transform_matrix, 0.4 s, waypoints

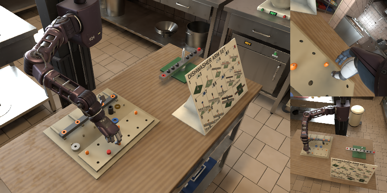R 555 -452 72, 4 0 -100, 100 -5 4, 28, tips 12 19 104, 19 60 105, 5 60 105, -8 34 56, -18 33 50. Base. Camera 987 -953 913, -36 64 -68, 86 51 1
matrix: 0.051 0.998 0.038 0.555 0.999 -0.052 0.004 -0.452 0.005 0.038 -0.999 0.072; gripper: 0.028; thumb: 0.012 0.019 0.104; index: 0.019 0.060 0.105; middle: 0.005 0.060 0.105; ring: -0.008 0.034 0.056; little: -0.018 0.033 0.050
base: 0.000 0.000 0.000

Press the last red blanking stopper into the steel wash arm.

matrix: 0.053 0.998 0.034 0.556 0.999 -0.053 -0.002 -0.492 0.000 0.034 -0.999 0.043; thumb: 0.013 0.019 0.104; index: 0.020 0.060 0.105; ring: -0.009 0.034 0.055; little: -0.017 0.033 0.050
